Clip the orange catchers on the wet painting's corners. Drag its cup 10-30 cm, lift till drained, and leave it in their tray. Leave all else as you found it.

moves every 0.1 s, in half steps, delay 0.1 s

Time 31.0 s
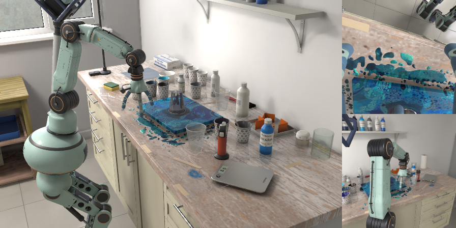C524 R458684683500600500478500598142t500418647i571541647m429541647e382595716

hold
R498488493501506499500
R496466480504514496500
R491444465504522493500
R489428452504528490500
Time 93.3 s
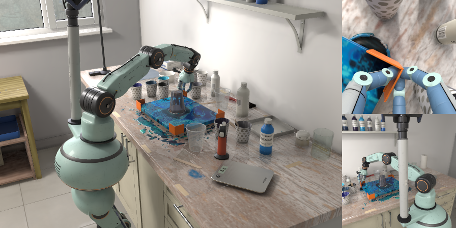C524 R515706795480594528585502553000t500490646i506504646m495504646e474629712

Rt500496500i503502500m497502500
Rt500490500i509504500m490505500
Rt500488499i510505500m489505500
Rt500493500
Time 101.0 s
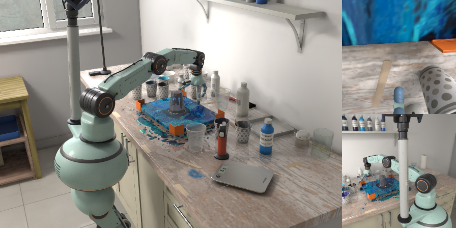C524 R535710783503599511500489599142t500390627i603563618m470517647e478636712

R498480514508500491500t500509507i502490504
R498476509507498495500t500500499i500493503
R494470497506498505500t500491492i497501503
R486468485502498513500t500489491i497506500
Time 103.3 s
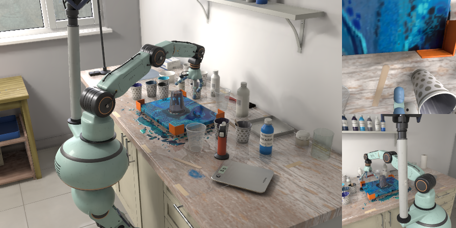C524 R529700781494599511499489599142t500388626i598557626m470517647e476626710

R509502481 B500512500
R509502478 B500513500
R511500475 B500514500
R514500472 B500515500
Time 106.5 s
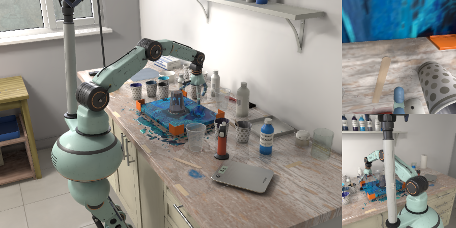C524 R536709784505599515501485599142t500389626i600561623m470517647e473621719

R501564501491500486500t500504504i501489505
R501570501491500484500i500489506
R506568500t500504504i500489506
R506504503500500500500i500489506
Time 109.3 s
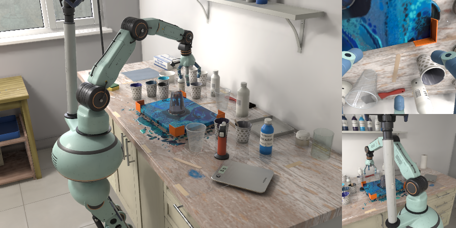C524 R521674767516598510520487597104t500434647i551530647m452528647e452587702

R452456422497528479500t500505500i498499500m501499500
R452464416499530477500t500506501i488493500m510494500
R452482419497530479500t500503500i499499500m499500500
R452496419497530479500t500502500i498498500m500499500
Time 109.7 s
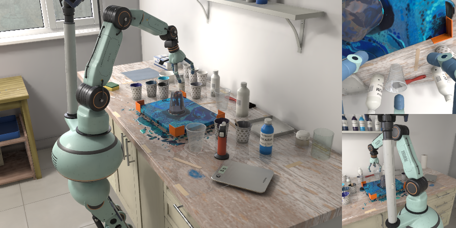C524 R513666751532595506536482592091t500441647i545526647m457525647e440576691

R455514422497530479500t500502500i504502500m495503500
R458528430497530479500t500502500
R466536445498524485500
R478536464498516490500
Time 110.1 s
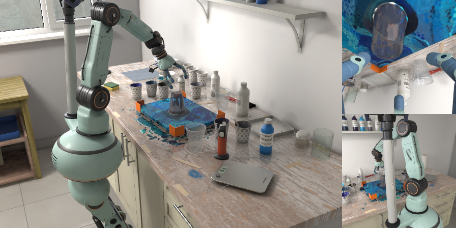C524 R503671734548588495552476582094t500444647i548527647m453528647e427569680

R490524481
hold
hold
hold
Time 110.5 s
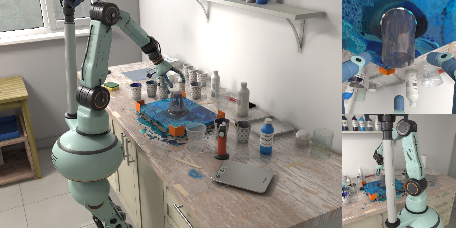C524 R501674731549587493554475580094t500445647i548527647m452528647e427569680

hold
hold
hold
R501498501
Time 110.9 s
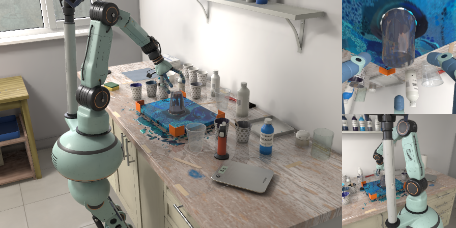C524 R501674731549587493555475580094t500445647i548527647m452528647e427569680

hold
hold
hold
R505530497501502499500
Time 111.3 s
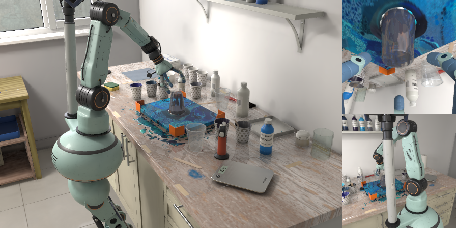C524 R502674731549587493555475580094t500445647i548527647m452528647e427569680

R510560495
R511570497
R508562497
R504544498
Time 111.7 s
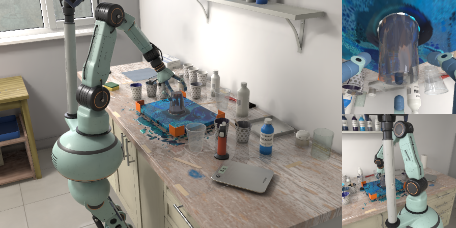C524 R504686731550587493555475580094t500445647i548528647m452528647e432571685

R501528499
R501514499
hold
R500500500
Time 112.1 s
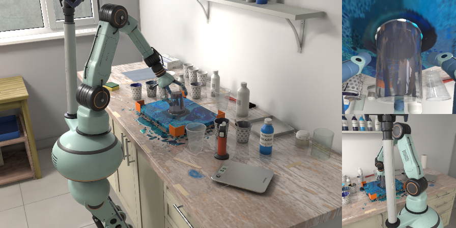C524 R504691730550587493555475580094t500445647i548528647m452528647e435573689

hold
Rt500505500i496498500m504498500
hold
Ri496498500m504498500
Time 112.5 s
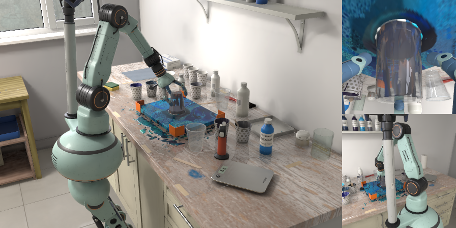C524 R504691730550587493555475580091t500447647i546527647m454527647e435573689

Rt500504500i496498500m504497500
Rt500504500i496498500m504497500
Rt500504500i496498500m504497500
Rt500505500i496497500m504498500
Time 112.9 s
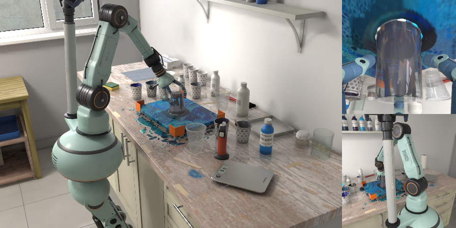C524 R504691730550587493555475580080t500452647i542524647m458524647e435573689

Rt500505500i496497500m504498500
Rt500505500i496497500m504498500
Rt500500499i499500500m505497500
Rt500501500m501499500
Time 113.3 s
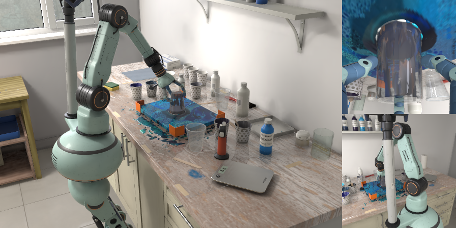C524 R504691730550587493555475580073t500456647i539523647m462522647e435573689

Rt500505499i495497499m505497499
Rt500509499i490494498m508495498
Rt500511498i487492497m512493497
hold
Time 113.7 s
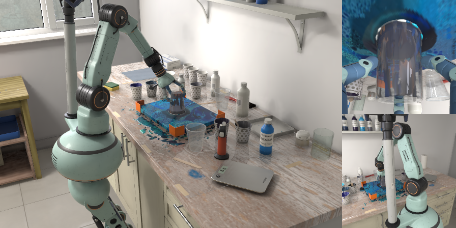C524 R504691730550587493555475580070t500457647i538522646m463521647e435573689

R505500497m511494498
R512500495499500499500
R521500489
R525500485
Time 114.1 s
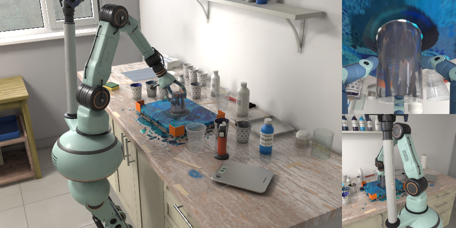C524 R506691730550586493555475580069t500457647i538522646m464521646e436574689

R531500480
R538500478
R543500476
R544500475
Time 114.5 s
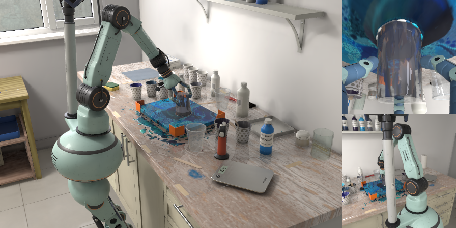C524 R513691725550586493555475580069t500458646i538522646m464521646e439574688

R545500473
R542500474
R540500477
R538500478
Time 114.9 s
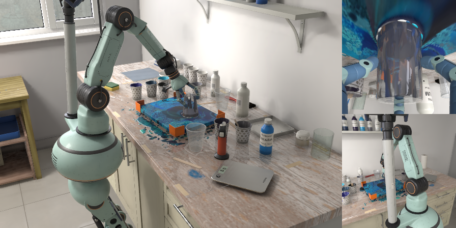C524 R523691720550587493555475580069t500458646i538522646m464521647e443575687

R532500483
R523500486i489492498
R515500489
R508498494
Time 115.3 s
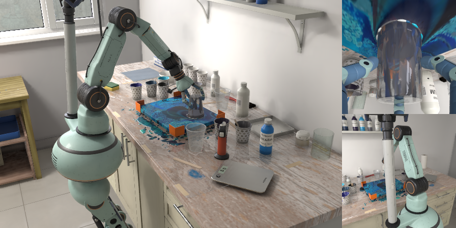C524 R529691716550586493555475580069t500458646i538522646m464521647e446577686

R504494498
R501490501
R500482500
R500474500
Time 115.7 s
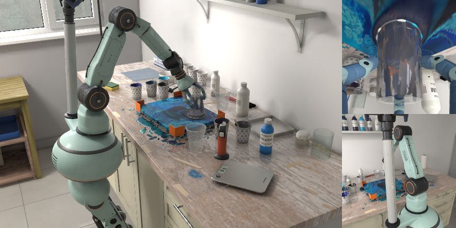C524 R530689716550586493555475580069t500458646i538522646m464521647e446576685

R500470500
R500468500
R500468500
R500472500
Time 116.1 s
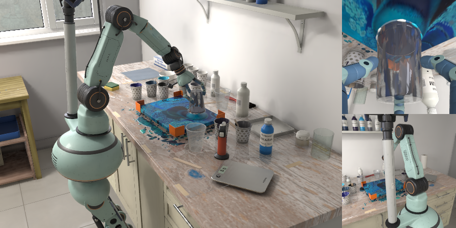C524 R530683716550586493555475580069t500458646i538522646m464521647e442574683

R500482500
hold
hold
hold
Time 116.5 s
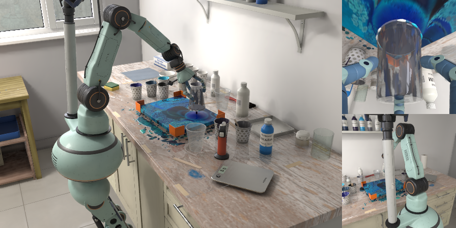C524 R530680716550586493555475580069t500458646i538522646m464521647e441573682

hold
hold
hold
hold
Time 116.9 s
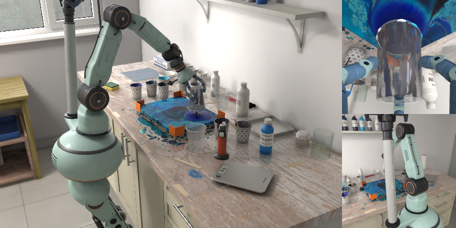C524 R530680716550586493555475580069t500458646i538522646m464521647e441573682

hold
hold
hold
hold
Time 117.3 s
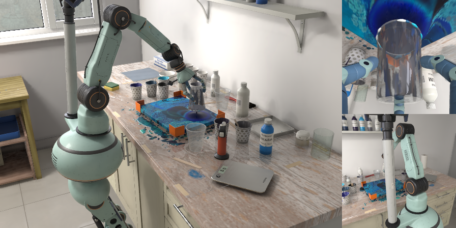C524 R530680716550586493555475580069t500458646i538522646m464521647e441573682

hold
hold
hold
hold
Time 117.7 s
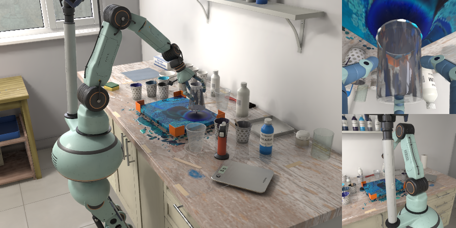C524 R530680716550586493555475580069t500458646i538522646m464521647e441573682

hold
hold
hold
hold
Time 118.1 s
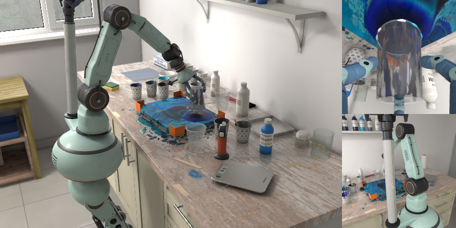C524 R530680716550586493555475580069t500458646i538522646m464521647e441573682

hold
hold
Rm509493498
hold
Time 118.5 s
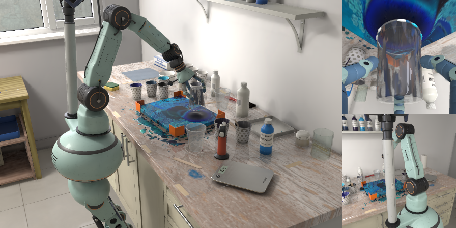C524 R530680716550586493555475580069t500458646i538522646m464521647e441573682

hold
hold
hold
R524492492
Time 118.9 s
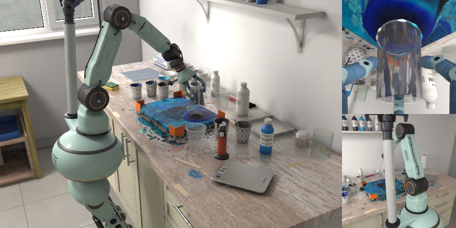C524 R530680716550586493555475580069t500457646i538521646m464520647e441573682

R552484484500498500500
R574484478500494500500
R590486471500492500500
R597492469500492500500
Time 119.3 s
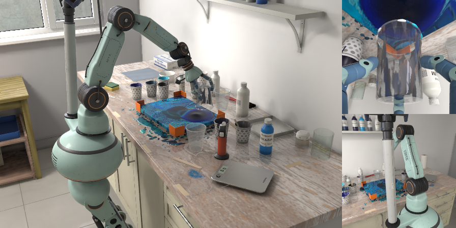C524 R542677712550586494553475581069t500457646i538521646m464520647e445575682

R600496469500490500500
R599500468500488500500
R597504466501488499500
R597508469500488497500
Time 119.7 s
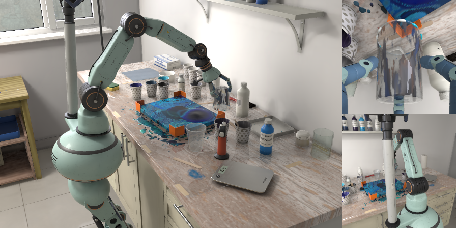C524 R564676705549587498547475585069t500457646i538521646m464520647e458582681

R599512471500486497500
R596514471500486500500
R597516469500486500500
R595522469500486497500
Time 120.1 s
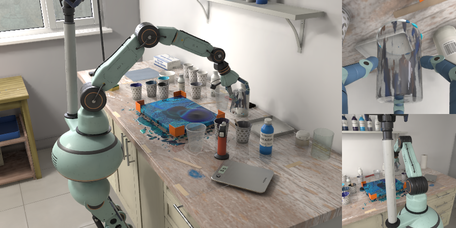C524 R588679698549587504537475590069t500457646i538521646m464520647e477598678

R595526469500486497500
R595530469500486497500
R589536473501488499500i488492498m509495498
R568540478501490499500
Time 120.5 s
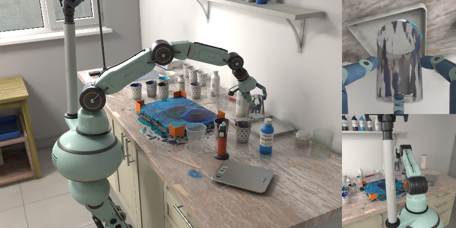C524 R606685693549587509528475593069t500457646i538521646m464520647e489613676

R543536488500494497500
R521520495500496497500
hold
hold
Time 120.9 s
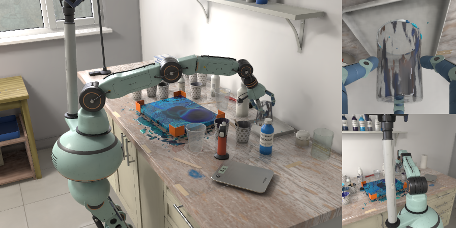C524 R614691690548587511524475594069t500457646i538521646m464521647e498633673

hold
R500516500499502499500
R500532500
R501536501
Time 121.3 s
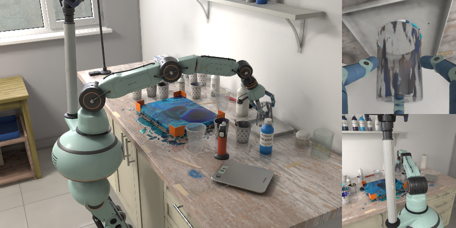C524 R614693690549587510524475594069t500457646i538521646m464521647e498633673

R501530501
R500520500
R500510500
R500506500
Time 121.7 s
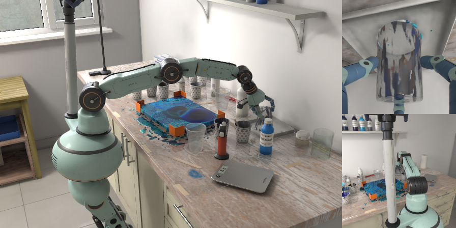C524 R614699690549586510524475594069t500457646i538521646m464521647e498635674

hold
hold
hold
Rt500505499i494496499m504497499
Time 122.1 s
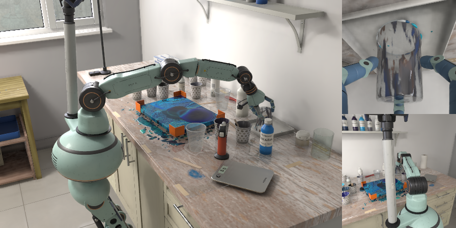C524 R614700690549586510524475594069t500457646i538521646m464521647e498635674

Rt500501500i500500501m501500500
Rt500498500i502501500m498501500
Rt500496500i503502500m497502500
Rt500490500i508505499m490506500
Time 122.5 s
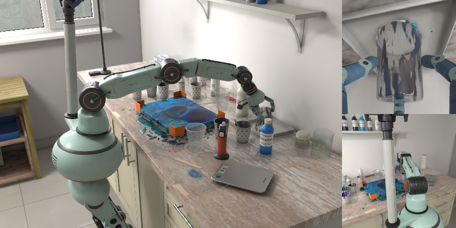C524 R614700690549586510524475594074t500455647i540523647m462522647e498635674

Rt500488500i510506500m489506500
Rt500492500i507504500
Ri503502500m496502500
hold
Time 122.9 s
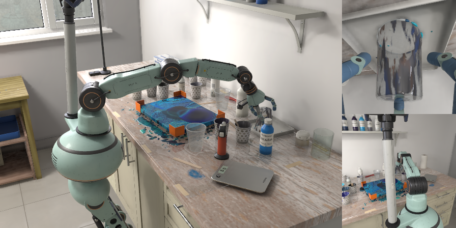C524 R614700690549586510524475594095t500445647i548528647m453527647e498635674

hold
R499492499
R494476497
R490452496
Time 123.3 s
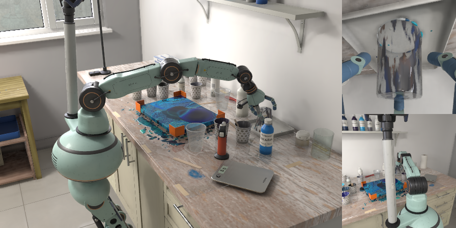C524 R614697690549586510524475594095t500444647i549528647m452528647e497633673

R486426498
R483414498
R483408495
R486424495
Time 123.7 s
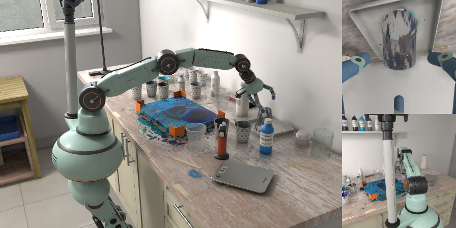C524 R611682690549586510524475594095t500444647i549528647m452528647e495624673

R489444498
R493466499
hold
hold
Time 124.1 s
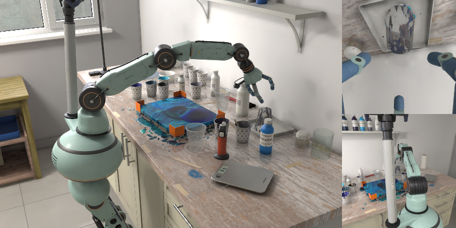C524 R609671689549586510524475594095t500444647i549528647m452528647e492618673

hold
hold
hold
hold
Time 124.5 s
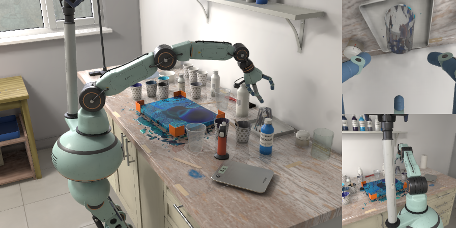C524 R609671689549586510524475594095t500444647i549528647m452528647e492618673

hold
hold
hold
hold
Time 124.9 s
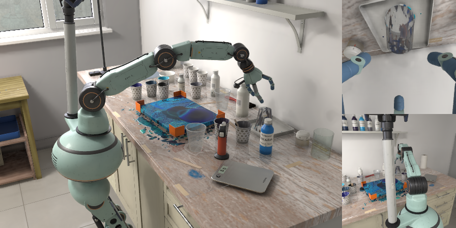C524 R609671689549586510524475594095t500444647i549528647m452528647e492618673

hold
hold
hold
hold
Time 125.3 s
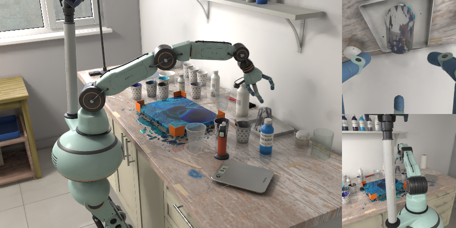C524 R609671689549586510524475594095t500444647i549528647m452528647e492618673

hold
hold
hold
hold
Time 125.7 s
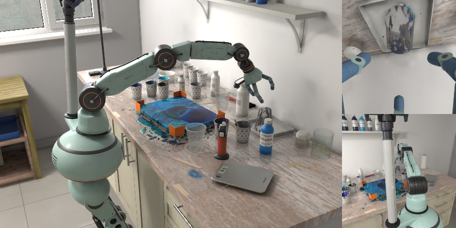C524 R609671689549586510524475594095t500444647i549528647m452528647e492618673

done
